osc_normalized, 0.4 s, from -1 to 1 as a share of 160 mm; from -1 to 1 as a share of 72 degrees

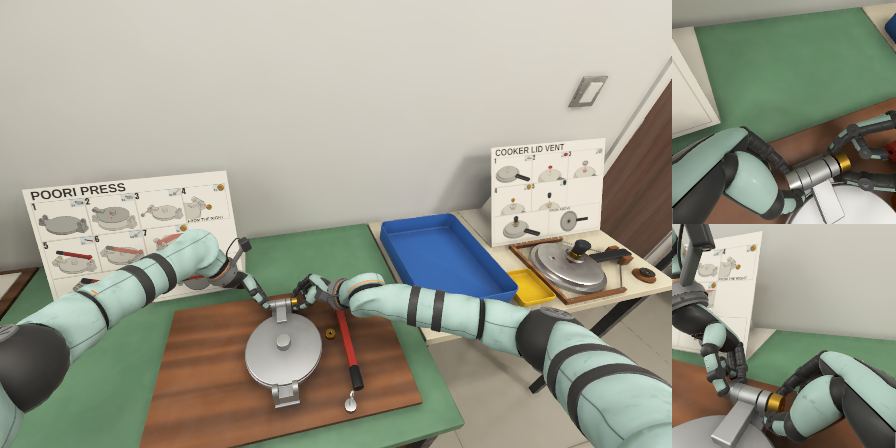R 546 -36 46, 1 73 -68, 100 -2 -1, 8, tips 13 25 104, 13 55 105, 5 36 61. L 554 30 45, -60 -57 -57, -70 3 71, 9, tips 13 -24 104, 13 -54 105, 5 -36 61. Base. Head -13 33. Camera 132 -23 609, 75 -19 -63, -23 -97 2

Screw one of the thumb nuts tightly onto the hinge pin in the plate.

[0.015, 0.002, -0.013, 0.008, 0.390, -0.006, 1.00, 0.000, 0.019, -0.007, 0.000, -0.026, -0.007, 0.001, 0.001, -0.014, -0.014, 0.021, 0.001, -0.007, -0.396, 0.005, 1.00, 0.006, -0.019, -0.007, 0.001, 0.030, -0.005, 0.001, -0.001, -0.015, 0.000, -0.001, -0.001, 0.000, 0.000]
